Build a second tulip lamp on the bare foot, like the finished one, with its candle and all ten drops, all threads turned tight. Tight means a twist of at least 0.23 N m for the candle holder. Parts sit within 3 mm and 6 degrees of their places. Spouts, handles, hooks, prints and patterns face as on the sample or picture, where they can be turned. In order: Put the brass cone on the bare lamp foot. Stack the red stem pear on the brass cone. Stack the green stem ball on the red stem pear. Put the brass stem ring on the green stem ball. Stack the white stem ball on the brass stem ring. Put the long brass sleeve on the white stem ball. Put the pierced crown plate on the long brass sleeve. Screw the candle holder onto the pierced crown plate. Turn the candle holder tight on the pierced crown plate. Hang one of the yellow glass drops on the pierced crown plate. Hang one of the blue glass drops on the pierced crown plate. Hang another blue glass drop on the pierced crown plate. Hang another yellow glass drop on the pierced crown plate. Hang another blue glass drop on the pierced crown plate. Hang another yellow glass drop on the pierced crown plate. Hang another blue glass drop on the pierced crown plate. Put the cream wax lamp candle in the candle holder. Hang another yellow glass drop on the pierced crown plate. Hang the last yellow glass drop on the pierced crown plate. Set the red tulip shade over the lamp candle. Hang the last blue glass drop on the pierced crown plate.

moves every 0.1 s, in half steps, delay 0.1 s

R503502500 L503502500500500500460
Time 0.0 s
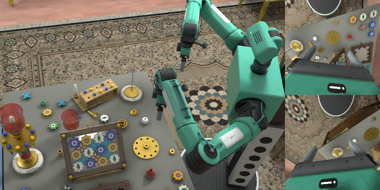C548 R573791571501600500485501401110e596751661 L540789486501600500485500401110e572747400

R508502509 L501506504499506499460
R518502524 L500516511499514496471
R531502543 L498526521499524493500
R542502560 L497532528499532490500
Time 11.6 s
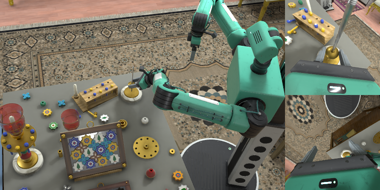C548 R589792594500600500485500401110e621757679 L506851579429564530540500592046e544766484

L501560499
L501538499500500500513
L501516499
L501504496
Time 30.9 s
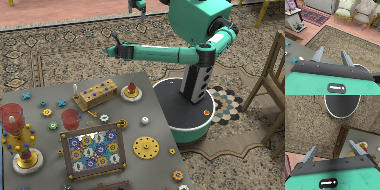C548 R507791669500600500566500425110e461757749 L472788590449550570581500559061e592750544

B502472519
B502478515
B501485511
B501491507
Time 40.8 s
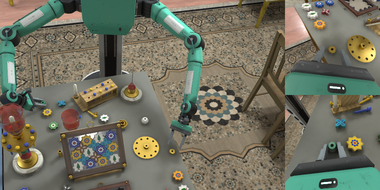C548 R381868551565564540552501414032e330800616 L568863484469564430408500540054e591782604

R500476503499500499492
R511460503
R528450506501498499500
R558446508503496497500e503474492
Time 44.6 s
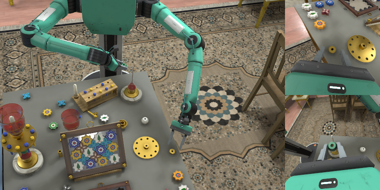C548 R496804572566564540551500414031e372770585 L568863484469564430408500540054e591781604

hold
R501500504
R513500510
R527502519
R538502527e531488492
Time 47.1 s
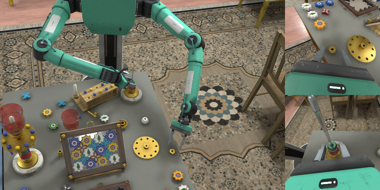C548 R509844580566564540552500414045e384790582 L568863484469564430408500540054e591781604

hold
hold
R493494499 L490514487
R486488494 L485526476500500500492
R477480488 L483532477
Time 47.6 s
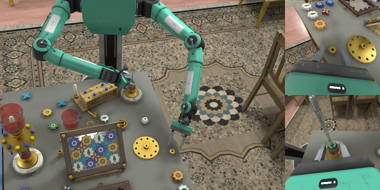C548 R508843579566564540552500414045e383790583 L567865482469564430409500540052e588785601

R469474488 L492526489499500499492
R452468494 L496514499
R431468501e439472515 L497506503500500500492
R411482520
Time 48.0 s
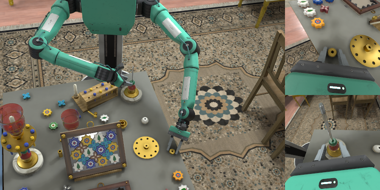C548 R500837577566564540552500414045e374786585 L565870479469564430409500541031e585789600

R399496537 L497498503500500500492
R395502547
R398502547 L499498501500500500492
R413502540
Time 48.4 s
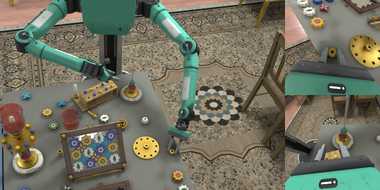C548 R476835585566564539551500414045e352785594 L565869479469564430409500541030e585789600

R436502529e443492536 L499498501
R466502517 L501490501
L500476503
L494460511499504499500
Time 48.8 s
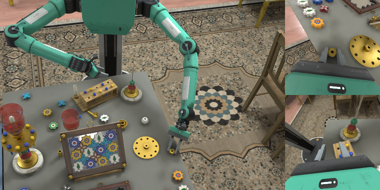C548 R468835589566564540551500414045e345784599 L565868479469564430409500541030e586787600

L484446527499512499500
L471440553500522500500e541440527
L457440576500532500500
R497502503 L451444587501538499500
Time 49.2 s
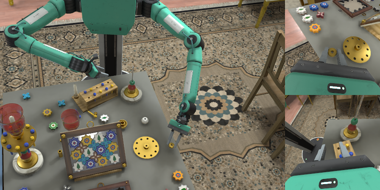C548 R468835589566564540552501414045e345783599 L560855489459564435415500553030e595776606

L451444590501540499500
L451444590501540501500
L451444590501540501500
L450442591500540500500
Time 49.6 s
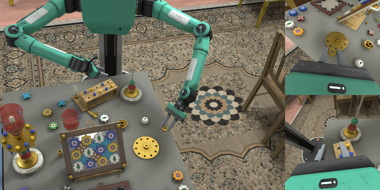C548 R468835589566564540552501414045e345784599 L551844506444564448431500573030e605768617

L451442593501540499500
L452442594501540499500
L454444596500538500500
L455446597500538500500
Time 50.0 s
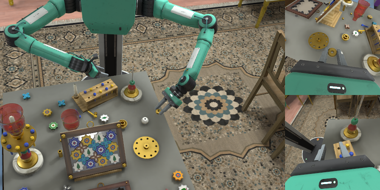C548 R468835589566564540552501414045e345784599 L541832525433565465454500589030e611762626

L455446600500538500500
L457448599500536500500
L458448600501536501500
L458448600501534501500e511486528
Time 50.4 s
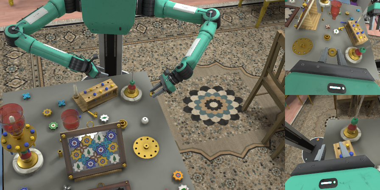C548 R468835589566564540552501414045e345784599 L531819549425565486483500598030e616760635

L459450599500534500500e508484526
L461452600500534500500e508486526
L464452597501532501500e508488523
L469462580501526501500e505488517
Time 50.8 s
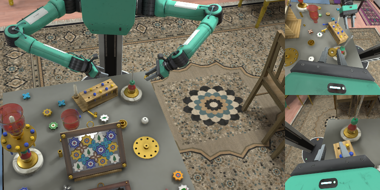C548 R468835589566564540552501414045e345784599 L524809567424565502504501600030e618757642

L477472559500520500500e501492507
L487486532
L494496511
hold
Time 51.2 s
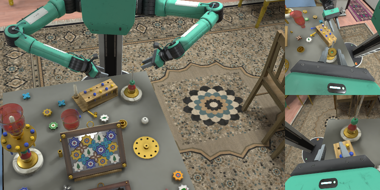C548 R468835589566564540552501414045e345784599 L520804577424564511515501599030e619756643

L497500503
hold
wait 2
L482500504
L465500507
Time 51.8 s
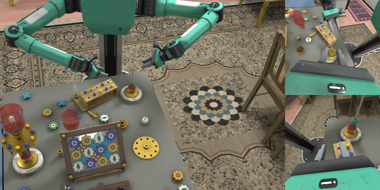C548 R468835589566564540552501414045e345784599 L520804577424564511515501599030e619756643

L453500509
L449502511500502500500
L450502509e479480470
L459502507
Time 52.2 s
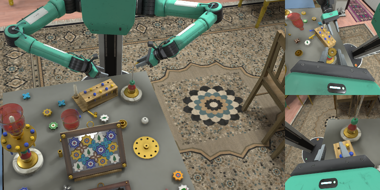C548 R468835589566564540552501414045e345784599 L510804579424564512516500599030e615753637

L476508507
L493518504
L499522501
L499526501
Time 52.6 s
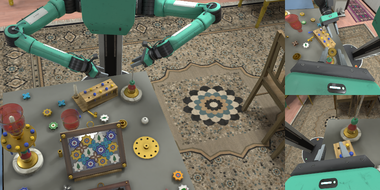C548 R468835589566564540552501414045e345784599 L506807579424564512516500599030e614753635

L499540501
L499558501
L499578501e495522480
L499592501e492522477
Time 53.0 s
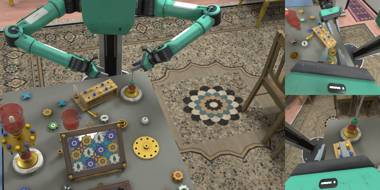C548 R468835589566564540552501414045e345784599 L506816579424564512516500599030e614758633

L499590501
R499500501499500499500 L499578501
L499556501
L499538501501500499514
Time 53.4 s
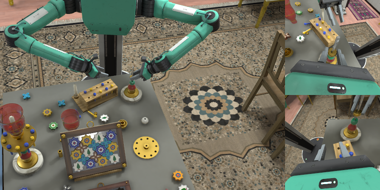C548 R468835589566564540552500414045e345784599 L506835579424564512516500599030e613764629

R497502503 L499518501
hold
L497500503
hold
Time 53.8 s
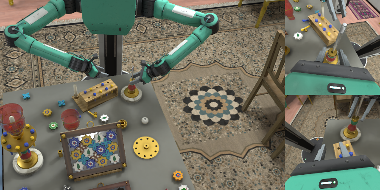C548 R468835589566564540552500414045e345784599 L506838579424564512516500599044e612765628

hold
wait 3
L506494500
L514486500
L521480499
